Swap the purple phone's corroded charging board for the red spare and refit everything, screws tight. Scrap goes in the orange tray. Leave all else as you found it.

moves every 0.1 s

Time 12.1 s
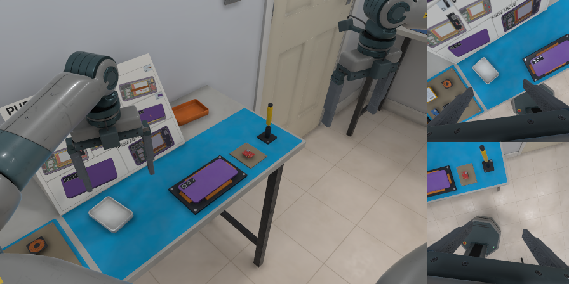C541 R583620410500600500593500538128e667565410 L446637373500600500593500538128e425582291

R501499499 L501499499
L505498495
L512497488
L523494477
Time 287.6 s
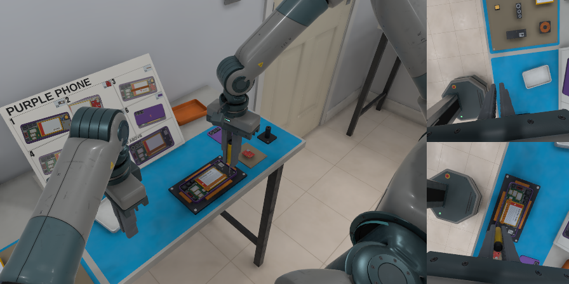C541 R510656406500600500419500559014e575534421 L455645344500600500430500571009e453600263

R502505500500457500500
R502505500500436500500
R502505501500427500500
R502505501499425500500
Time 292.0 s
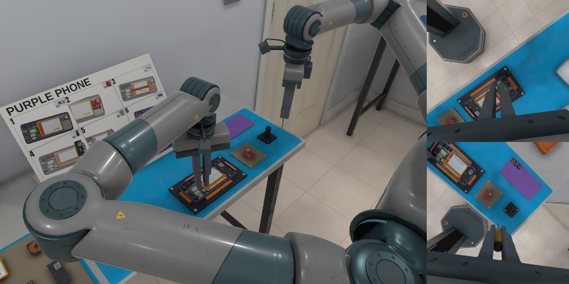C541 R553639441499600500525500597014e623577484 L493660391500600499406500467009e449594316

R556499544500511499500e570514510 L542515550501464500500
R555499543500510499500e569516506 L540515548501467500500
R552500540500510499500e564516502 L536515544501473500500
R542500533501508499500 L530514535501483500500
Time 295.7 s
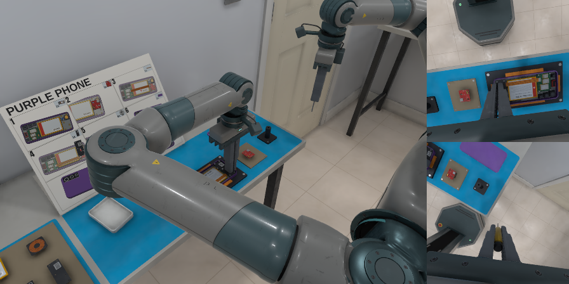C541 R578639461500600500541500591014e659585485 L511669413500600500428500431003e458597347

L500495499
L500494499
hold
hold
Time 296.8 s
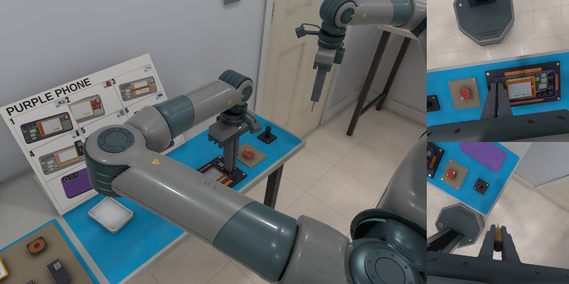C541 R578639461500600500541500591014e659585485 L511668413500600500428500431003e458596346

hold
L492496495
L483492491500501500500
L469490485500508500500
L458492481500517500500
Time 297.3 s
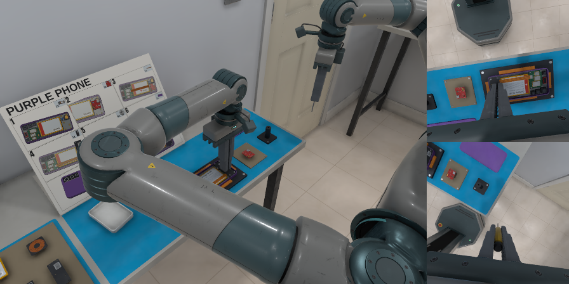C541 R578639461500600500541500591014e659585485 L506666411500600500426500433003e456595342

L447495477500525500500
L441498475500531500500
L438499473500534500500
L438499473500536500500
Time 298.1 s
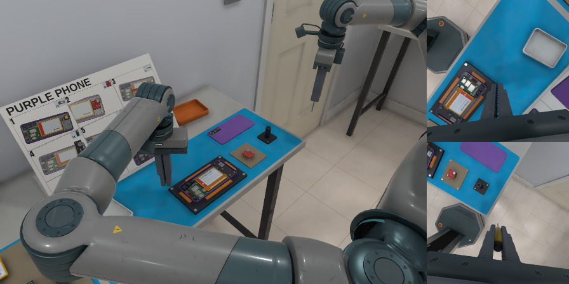C541 R578639461500600500541500591014e659585485 L464665394500600500400500504003e447600311

L437499473500535500500
L438500473500535500500
L441502475500532501500
L446504477500527501500
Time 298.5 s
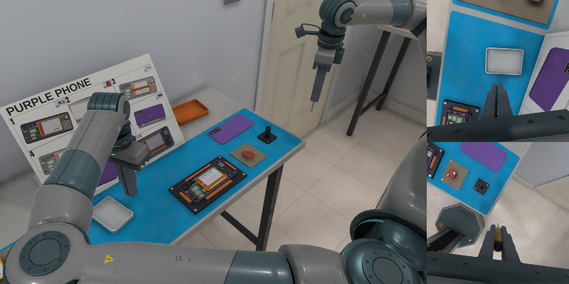C541 R578639461500600500541500591014e659585485 L442665385501600500410501544003e446603300

L457508481500518501500
L469510486
L484508492
hold
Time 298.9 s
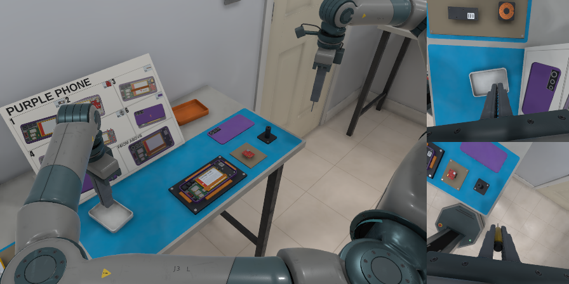C541 R578639461500600500541500591014e659585485 L429668380501600500418501558003e446605297

L499499499
hold
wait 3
L501499500
L502499501
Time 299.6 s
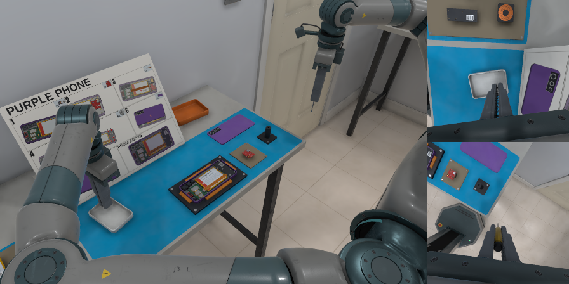C541 R578639461500600500541500591014e659585485 L429668380500600500418500558003e446605297

hold
hold
hold
hold
L501503499e500499502
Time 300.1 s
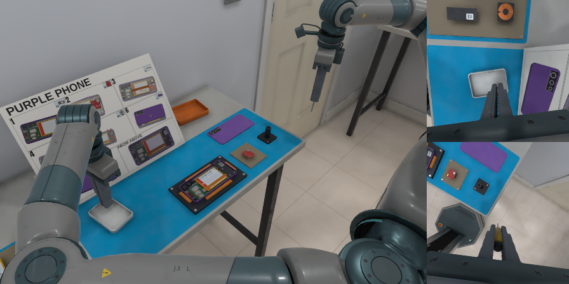C541 R578639461500600500541500591014e659585485 L429668380500600500418500558003e446605297

L502506499
L502508499
L501508499
hold
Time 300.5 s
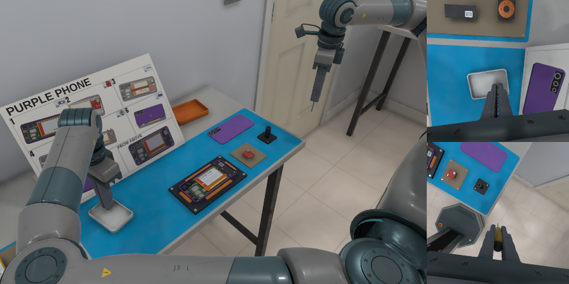C541 R578639461500600500541500591014e659585485 L429671380500600500418500558003e446606297

L500503499
L501501499
hold
hold
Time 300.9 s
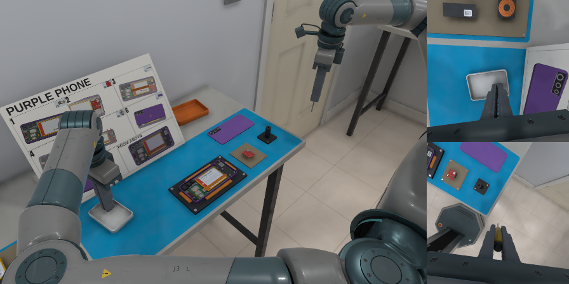C541 R578639461500600500541500591014e659585485 L429672380500600500418500558003e446606296

hold
L501499499500500500509
hold
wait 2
L500497500
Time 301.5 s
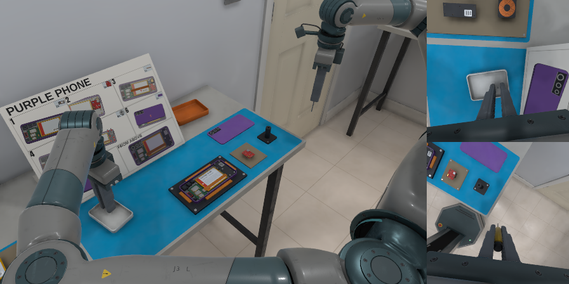C541 R578639461500600500541500591014e659585485 L429672380500600500418500558012e446606296

L500495500
L502489500
L504482500
L515479505500501500497
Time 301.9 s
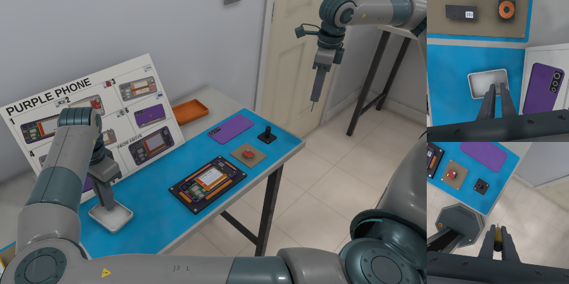C541 R578639461500600500541500591014e659585485 L430669380500600500418500558012e446605297

L534482512500503500500
L552489518500504500500
L562495522500504500500
L565498523500504500500e501494526
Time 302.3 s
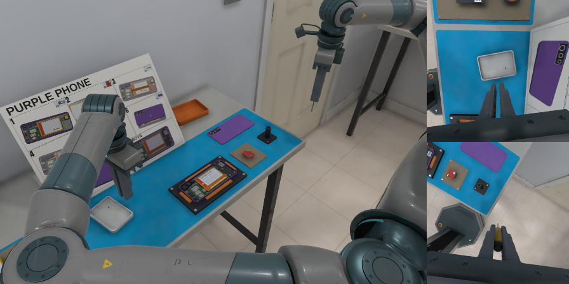C541 R578639461500600500541500591014e659585485 L444665385500600500421500561009e446603300

L566499523500505500500
L566499522500505500500
L567499523500505499500
L567499523500505499500
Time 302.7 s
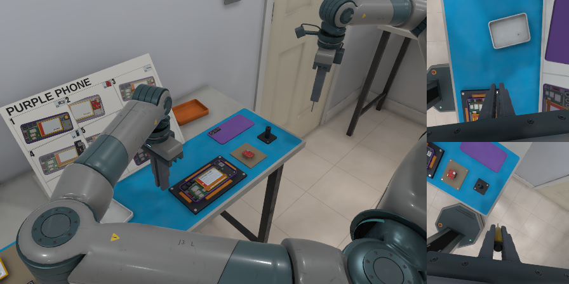C541 R578639461500600500541500591014e659585485 L467665393499600500424499565009e447601311

L566499523500505499500
L566499523500505499500e509494545
L566500523500504499500
L565500523500504499500
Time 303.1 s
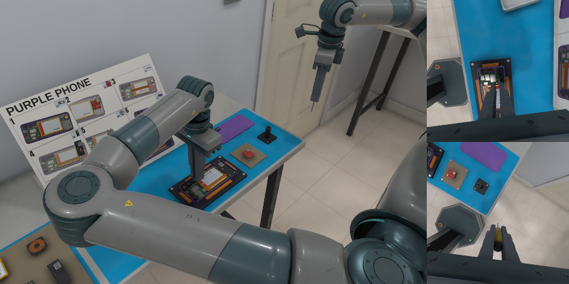C541 R578639461500600500541500591014e658585485 L490665402499600500428500570009e450599327

L564502522501504499500
L556505519501504499500
L543508514
L527508508
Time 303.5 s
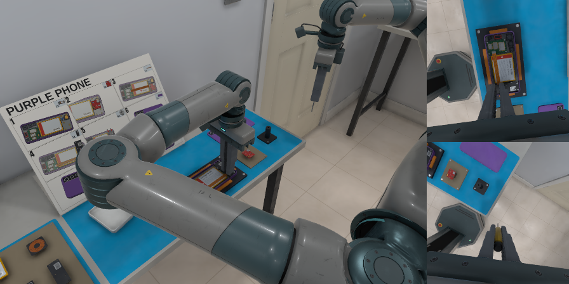C541 R578640461500600500541500591014e658585485 L510666409500600500431500573009e456599344

L513505503
hold
L501499499
hold
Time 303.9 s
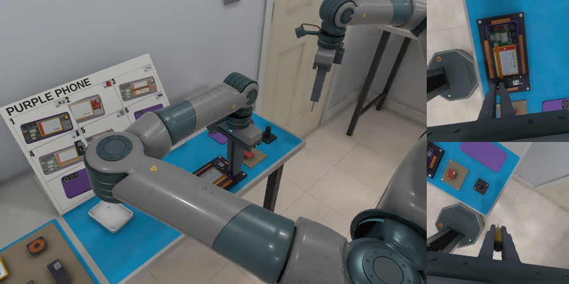C541 R578639461500600500541500591014e658585485 L514668410500600500431500573009e458600346

hold
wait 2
L499499498
hold
hold
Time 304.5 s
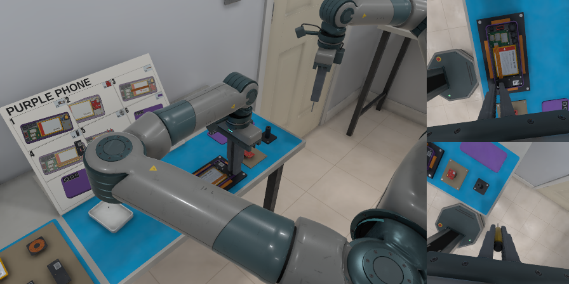C541 R578639461500600500541500591014e659585485 L513668410500600500431500573009e457600346

hold
L500502499500499500500
L500504499
L500505499
L500504499
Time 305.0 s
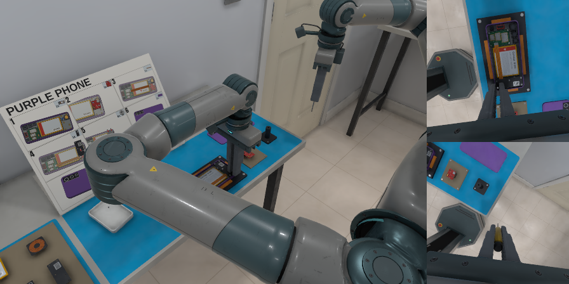C541 R578639461500600500541500591014e659585485 L513669410500600500431500572009e457601346

hold
hold
L501500499500500500497
hold
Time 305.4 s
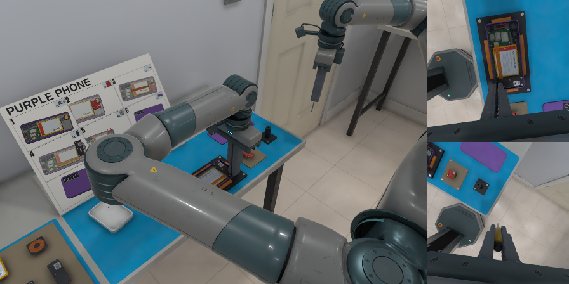C541 R578639461500600500541500591014e659585485 L513669410500600500431500572003e457601346

L500500499500500500497
hold
hold
L500500499500500500508
hold
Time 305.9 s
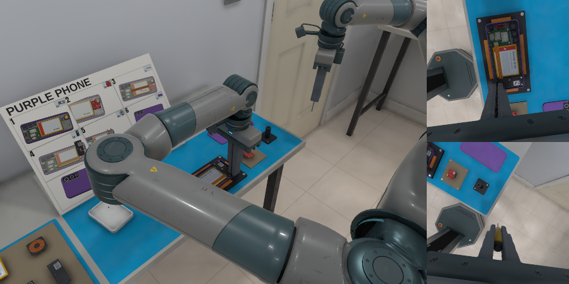C541 R578639461500600500541500591014e659585485 L513669410500600500431500572003e457601346

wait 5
L500499498
L500497498
L500495499
L500494499
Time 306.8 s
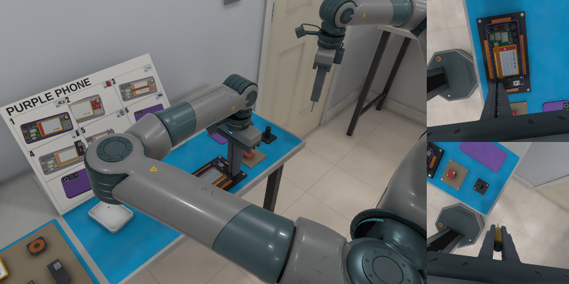C541 R578640461500600500541500591014e659585485 L513669410500600500431500572003e457601346

L500495499
hold
hold
hold
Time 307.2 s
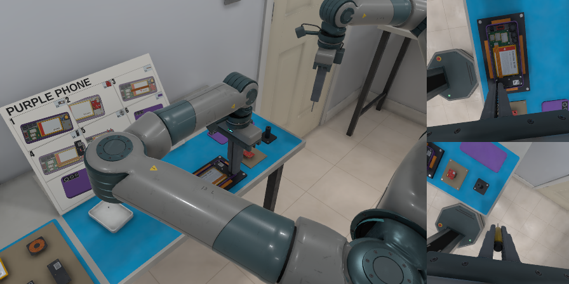C541 R578639461500600500541500591014e659585485 L513668410500600500431500572003e457600346

L492495495
L481491491
L464490484500499500500
L451492478500497500500e483498456
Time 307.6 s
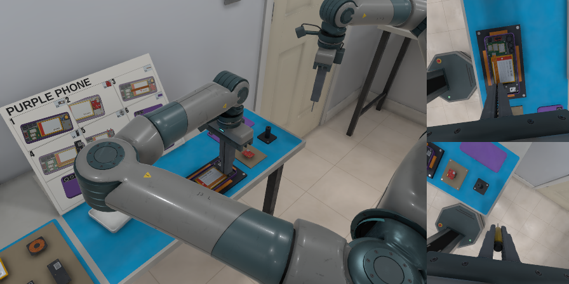C541 R578639461500600500541500591014e659585485 L506665407500600500430500572003e455599341

L441495474500496500500e482500448
L437497472500495500500
L435499472500495501500
L435500472500495501500
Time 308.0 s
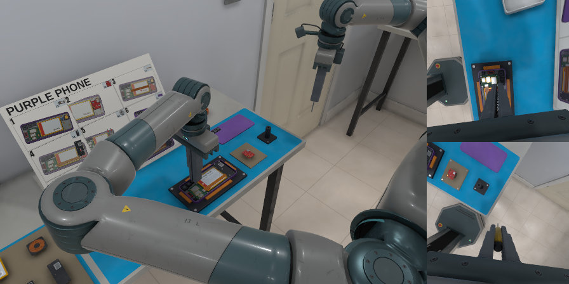C541 R578639461500600500541500591014e659585485 L483665398500600500426500568003e449600323

L435500472500495501500
L435499472500495501500
L435499472500495501500e497502462
L436499472500495501500
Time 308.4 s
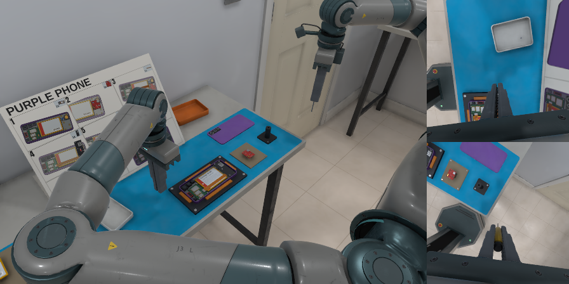C541 R578639461500600500541500591014e659585485 L460665389500600500422500563003e447602306

L436499472500495501500
L436499472500496501500
L437501473500496501500
L440504474500496501500
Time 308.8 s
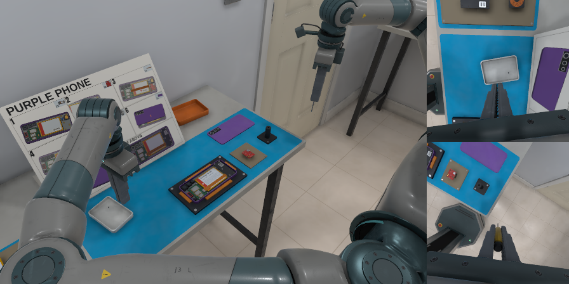C541 R578639461500600500541500591014e659585485 L438665380501600500419500559003e446603296

L452508479
L466510485
L482508492
hold
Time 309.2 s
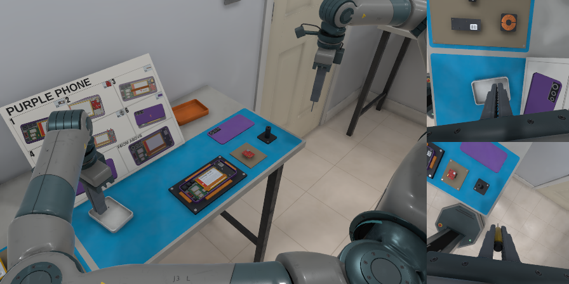C541 R578639461500600500541500591014e659585485 L426668375500600500418500557003e446606292

L499500499
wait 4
L501499500
hold
hold
L501503501e499498506
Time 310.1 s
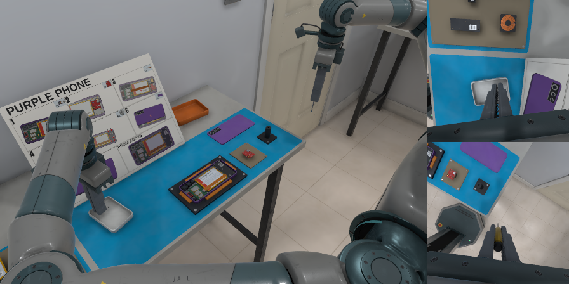C541 R578639461500600500541500591014e658585485 L426668375500600500418499558003e446606292

L501507501
L501509501
L501508500
L500505500
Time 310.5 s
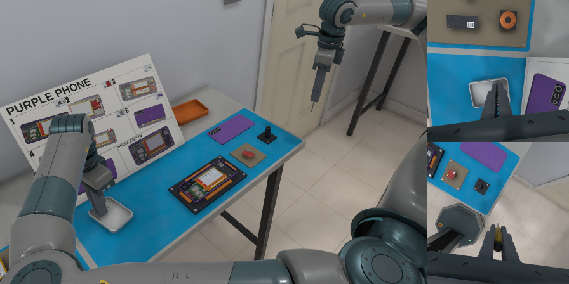C541 R578640461500600500541500591014e659585486 L426671376499600500418499558003e446606292

hold
L501501499
hold
hold
